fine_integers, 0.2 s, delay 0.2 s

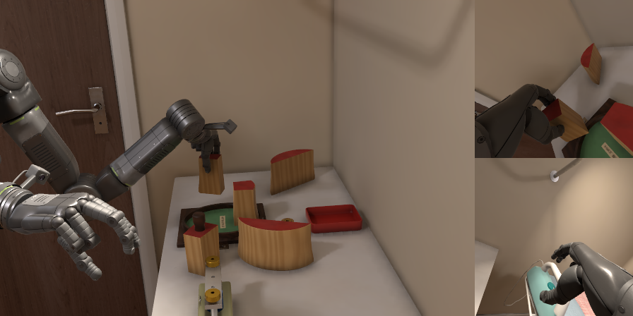R 483 -122 281, 64 0 -77, 77 0 64, 70, tips 15 4 125, 23 89 126, 6 89 125, -10 40 66, -22 39 59. L 349 561 152, -7 23 -97, 10 -96 -24, 36, tips 15 -20 124, 24 -71 125, 6 -70 124, -10 -42 56, -22 -42 51. Base. Camera 877 -663 653, -32 88 -35, 94 32 -6
48337,-12228,28077,18201,18131,6587,6984,1499,429,12469,2333,8920,12566,631,8906,12535,-969,4036,6615,-2165,3884,5905,34862,56149,15159,-28948,-1638,871,3593,1470,-1966,12424,2405,-7096,12498,576,-7022,12436,-1034,-4220,5580,-2182,-4192,5056,0,0,0

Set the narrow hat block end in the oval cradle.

48415,-12368,28034,18201,18129,6607,7025,1513,409,12480,2331,8937,12565,627,8946,12537,-971,4040,6631,-2143,3883,5905,34963,47781,14014,-29093,-5140,1314,2143,1907,-6081,10887,2168,-5031,11876,522,-5245,11755,-1057,-4243,5555,-2141,-4190,5048,1,0,-1
